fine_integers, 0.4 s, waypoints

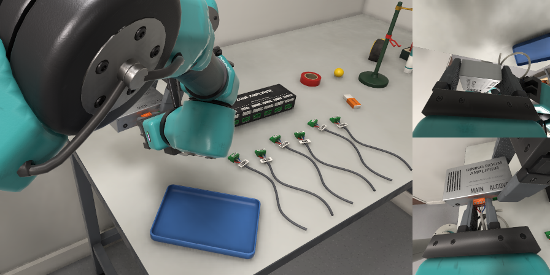R 663 31 137, 12 88 -46, 99 -13 0, 19. L 722 81 152, -34 4 -94, -13 -99 0, 75. Camera 293 -460 574, 58 54 -61, 70 -71 5
66284,3089,13667,-16697,-14668,-10188,1876,72213,8093,15178,-30659,2038,5451,7463

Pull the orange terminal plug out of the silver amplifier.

66114,1189,13668,-16734,-14648,-10210,29,72170,8177,15258,-30610,2115,5553,6471
